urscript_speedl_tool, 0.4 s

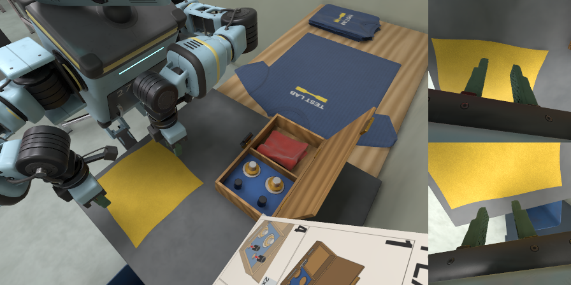R -296 517 204, 1 100 0, 73 0 -69, 36. L -126 515 352, 1 100 1, 63 0 -77, 35. Base. Camera 1464, -1 81 58, 100 2 0

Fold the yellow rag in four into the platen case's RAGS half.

speedl(in_tool([0.000, 0.000, 0.000, 0.00, 0.00, 0.00]), a=5) # right
rq_move(171) # right
speedl(in_tool([-0.044, -0.039, 0.004, -0.01, -0.02, -0.26]), a=5) # left
rq_move(174) # left
set_base([0.000, 0.000, 0.000])
